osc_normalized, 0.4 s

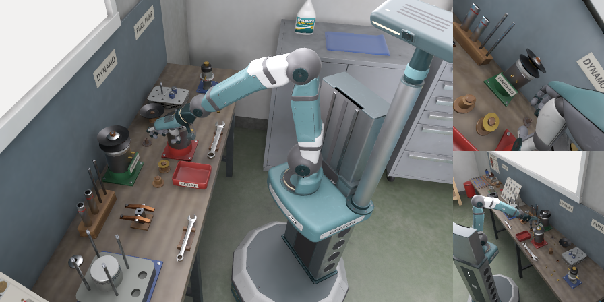R 443 -334 123, 8 -21 -97, 81 -55 18, 31, tips 16 15 107, 16 78 108, 6 44 74. Base. Camera 667 636 986, -32 -65 -68, -90 44 1

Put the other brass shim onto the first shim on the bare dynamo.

[0.082, 0.057, -0.259, -0.022, 0.292, 0.278, 0.36, 0.000, 0.000, 0.000, 0.000, 0.000, 0.000, 0.000, 0.000, 0.000, 0.000, 0.000, 0.000]
